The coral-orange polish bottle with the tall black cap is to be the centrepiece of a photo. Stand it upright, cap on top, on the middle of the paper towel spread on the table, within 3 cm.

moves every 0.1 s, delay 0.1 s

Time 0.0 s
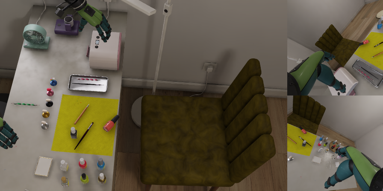C559 R397801387500600500592500461096t515488623i521606624m504606625r487607622l472604602e305800383 L469809505500600500408499540096t515512623i521394624m504394625r487393622l472396602e409806576

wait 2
Li501500500r500511501l500502501
Li502500500m501500500r500542494l502524507
Lm502500500r502564467l506554496
Lr503552448l507562468
Li501500500r502525456l504539454
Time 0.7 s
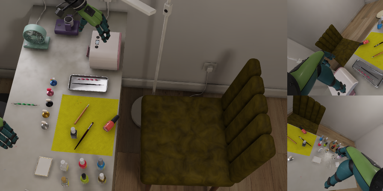C559 R397801387500600500592500461096t515488623i521606624m504606625r487607622l472604602e305800383 L469809505500600500408499540096t515512623i523395624m505394625r488449604l476436606e409806576

Ll502512462
hold
Li500502501r500499495l501500494
L503501494499499500500t500494501i500509501m500506500
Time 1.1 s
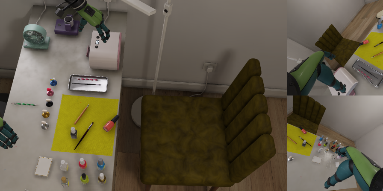C559 R397801387500600500592500461096t515488623i521606624m504606625r487607622l472604602e305800383 L469809505500600500408499540096t515512623i524395624m506394625r490461571l479461562e409806576

L508501484496498501500t500489501i500514501m500512500l500500499
L513504474494498502500t500488501i500512500m500512500
L517508468493497501500t500487500i500510499m500512500r500500499
L519513463492497501500t500487500i500511500m500512500
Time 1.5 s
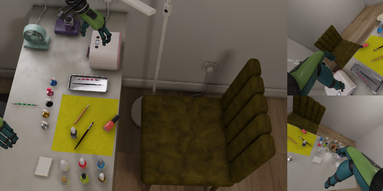C559 R397801387500600500592500461096t515488623i521606624m504606625r487607622l472604602e305800383 L472810499498600496408500538081t515502624i524408626m506404625r490459567l479461560e411807570

L521518460491496502500t500488500i500505500m500512500
L521523460491496502500t500494500i500506500m501505500
L521526460491496501500t500496500m501505500
L521529462491496501500t500492500i500506500m500504500r500500499l500500499
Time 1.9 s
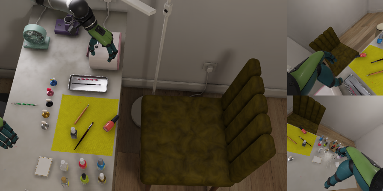C559 R397801387500600499592500461096t515488623i521606624m504606625r487607622l472604602e305800383 L480818481494598483406500533057t515489624i523417625m506417625r490460566l479461560e412811556

L520532463491496502500t500499500i500501500m500502500r500501500l501500500
L518533465491496502500t500492499i500505500m500504499r500500499l500500499
L518536466491496501500t500502500i500499500m500499500r500500501l500500501
L517537468491496501500t500502500m500499500
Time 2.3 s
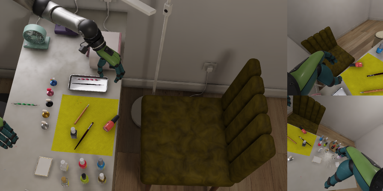C559 R397801387500600499592500461096t515488623i521606624m504606625r487607622l472604602e305800383 L488831464492595470404500528049t515484624i523421625m506420625r490460566l479461559e411814542

L515539469490496501500i500497500
L512539473490496501500
L509536479491495502500r500500499
L506532485492496502500
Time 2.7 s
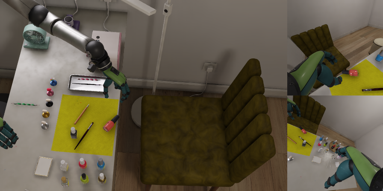C559 R397801387500600499592500461096t515488623i521606624m504606625r487607622l472604602e305800383 L494850448490589455402500522051t515486624i523420625m506419625r490460567l478461560e408814528

L504526490494497501500
L502517494496498500500
L501508497
L500504500
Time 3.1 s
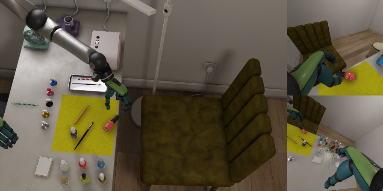C559 R397801387500600500592500461096t515488623i521606624m504606625r487607622l472604602e305800383 L495859444490585448402500518052t515486624i523420625m506419625r490460566l478461560e407814524

hold
hold
L500501500
L500507499
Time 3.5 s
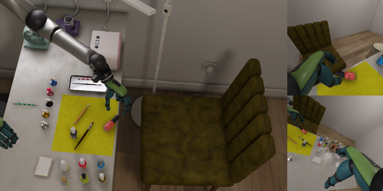C559 R397801387500600500592500461096t515488623i521606624m504606625r487607622l472604602e305800383 L495860444491585448402500518052t515486624i523420625m506419625r490460566l478461560e407814524

L500513497
L499518496
L498520496
L499520496
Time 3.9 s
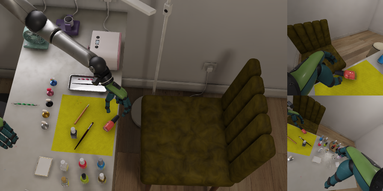C559 R397801387500600500592500461096t515488623i521606624m504606625r487607622l472604602e305800383 L495866443490585448402500518052t515486624i523420625m506419625r490460566l478461560e407813521

L500517496
L499514496
L499510497t500497500i500503500m500503500
L498506500i500501500m500501500l501500499
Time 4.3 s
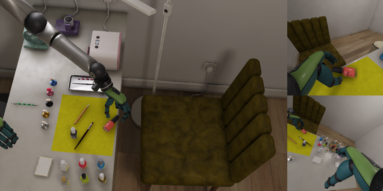C559 R397801387500600500592500461096t515488623i521606624m504606625r487607622l472604602e305800383 L494873441491585448402500518052t515486624i523420625m506419625r490460566l478461560e407812518

L496502502t500493500i500503500m500503500r500500498l501500498
L494500503t500496500i500504500m500504500r500500501l501500500
L494501503t500496500i500508500m500508500r500500501
L494500502t500497500i500505500m500505500l500500501
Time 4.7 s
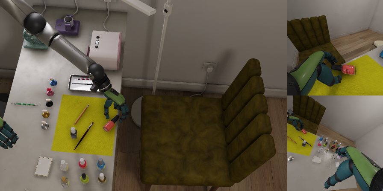C559 R397801387500600500592500461096t515488623i521606624m504606625r487607622l472604602e305800383 L493874442491585448402500518043t515481624i523423625m506423625r490460565l479461559e406814519

L494500502t500497500i500505500m500505500
Lt500496500i500504500m500504500
Lt500496500
L500500500t500498500i500501500m500501500
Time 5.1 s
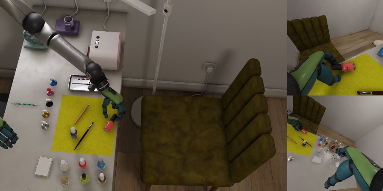C559 R397801387500600500592500461096t515488623i521606624m504606625r487607622l472604602e305800383 L491874443491585448402500518033t515478624i523430625m506429625r490460566l479461560e404816522

Lt500493499i500503499m500503499r500500498l500500498
Lt500496500i500505500m500505500r500500499l501500500
Lt500496500i500504500r500500501l501500500
Lt500498501i500503501m500504501r500500501l500500501
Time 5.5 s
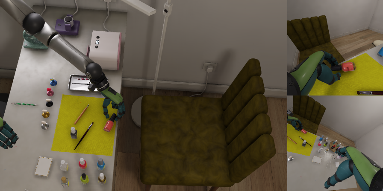C559 R397801387500600500592500461096t515488623i521606624m504606625r487607622l472604602e305800383 L491874443491585448402500518024t515472624i523434625m506433625r490460565l479461559e404816522

Lt500497500i500504500m500505500
Lt500496500i500505500m500505500
Lt500495500i500506500m500506500
Lt499500500i500501500m500505500
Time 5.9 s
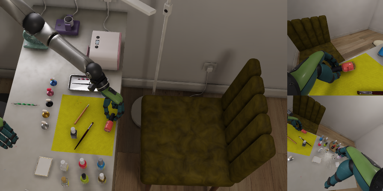C559 R397801387500600500592500461096t515488623i521606624m504606625r487607622l472604602e305800383 L491874443491585448402500518016t515470625i524438626m506439625r490460566l478461560e404816522

Lt500495499i500502499m500502499
Lt501489496i499504498m500503497r500500498l501499498
Lt501483495i499506498m499504497r500500497
Lm499506497r500500497l501500497
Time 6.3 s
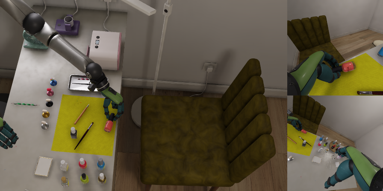C559 R397801387500600500592500461096t515488623i521606624m504606625r487607622l472604602e305800383 L491874443491585448402500518014t515469625i524439625m506441625r490460566l479461559e404816522

L500499500i499508498r500500497l501500497
L500496500m500507497r500500497
L500491500t501487496r500500497l500500498
L500486500r500500497l500500498
